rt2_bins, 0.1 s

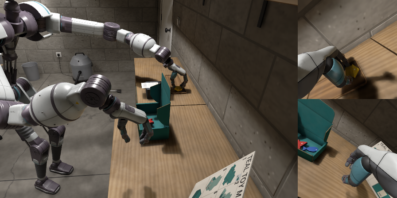R 910 -393 1029, 1 -1 -100, 94 34 1, 35, tips 22 30 153, 30 86 154, 5 85 154. L 985 348 901, 1 0 -100, -94 -35 0, 34, tips 21 -31 153, 30 -88 155, 6 -83 153. Base. Camera 1114 -966 1568, -22 83 -51, 97 26 1

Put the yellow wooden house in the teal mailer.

0 128 128 128 128 128 128 180 128 128 128 128 128 128 128 128 128 128 128 141 128 128 128 216 128 128 128 128 128 128 128 128 128 128 128 128
